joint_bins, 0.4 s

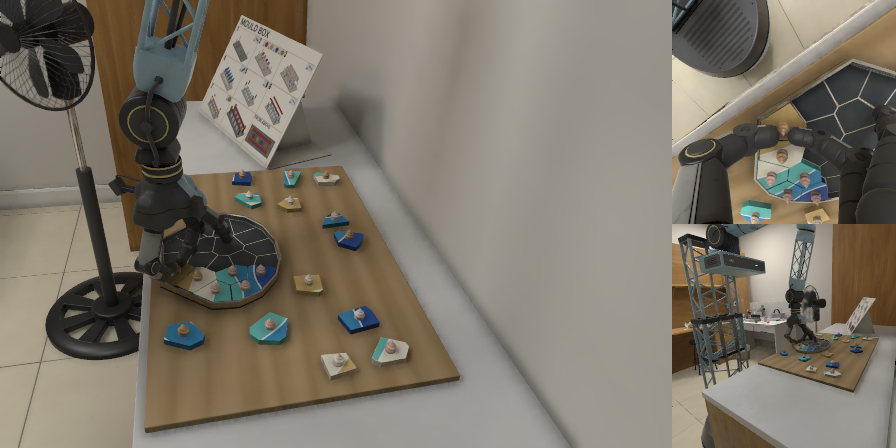R joints -9 73 8 123 26 -19 -63, 454 127 37, 2 0 -100, 66 75 1, 8, tips 0 -18 158, 30 111 167, 0 14 160, -30 110 167. Torso joints 873. Base. Camera 441 -645 615, 30 78 -54, 94 -32 6

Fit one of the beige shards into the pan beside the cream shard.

128 128 128 128 128 128 128 24 128 124 129 128 128 128 128 134 129 128 128 128 128 128 128 128
